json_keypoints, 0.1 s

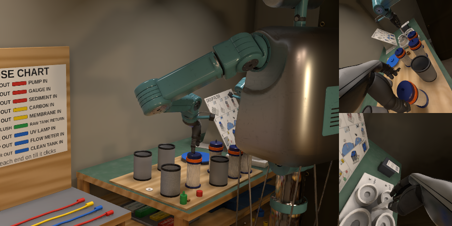R 514 -345 173, 1 0 -100, 0 -100 0, 12, tips 13 33 124, 24 61 124, 6 59 124. L 365 139 174, 0 0 -100, -71 70 0, 77, tips 15 -1 124, 24 -92 125, 6 -93 125. Base. Camera -934 1183 658, 80 -56 -21, -57 -82 3
{"right": {"points": [513.2, -345.6, 292.7, 513.9, -329.3, 172.7, 514.0, -361.3, 172.7], "thumb": [12.9, 32.7, 123.9], "index": [23.7, 60.7, 124.2], "middle": [5.7, 58.6, 124.0]}, "left": {"points": [365.3, 138.7, 294.2, 330.7, 173.0, 174.4, 399.5, 105.3, 174.0], "thumb": [14.9, -1.1, 124.4], "index": [23.6, -92.3, 125.1], "middle": [6.0, -92.8, 125.4]}, "base": [0.0, 0.0, 0.000]}

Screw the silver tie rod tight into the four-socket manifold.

{"right": {"points": [513.4, -345.7, 292.7, 513.8, -330.8, 172.7, 513.9, -360.7, 172.8], "thumb": [13.9, 34.3, 123.5], "index": [23.7, 58.7, 124.2], "middle": [5.7, 58.6, 123.8]}, "left": {"points": [365.2, 139.0, 294.3, 330.4, 173.4, 174.5, 399.5, 105.4, 174.1], "thumb": [15.0, -0.7, 124.3], "index": [23.6, -92.5, 125.1], "middle": [6.0, -93.0, 125.4]}, "base": [-0.1, 0.0, 0.000]}
